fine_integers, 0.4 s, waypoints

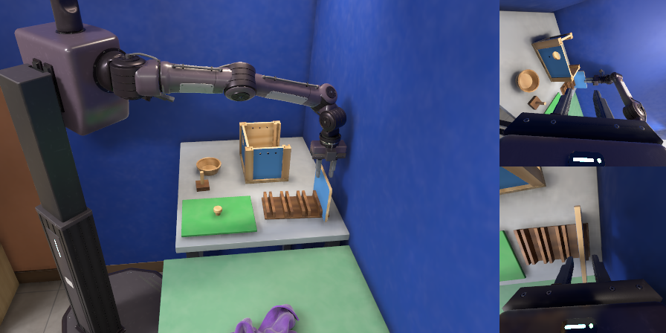R 509 -634 1010, 0 0 -100, 67 -74 -1, 35. L 377 -32 1182, 47 -83 -29, -4 -35 94, 40. Base. Camera -538 -1111 1766, 66 51 -55, 62 -79 2
50922,-63360,100986,-29261,-11297,30,3486,37702,-3186,118193,18770,2887,4960,4008,0,0,0

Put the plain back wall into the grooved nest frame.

51023,-63356,98245,-29269,-11304,20,3486,37748,-3171,118187,18771,2890,4956,4008,11,6,2
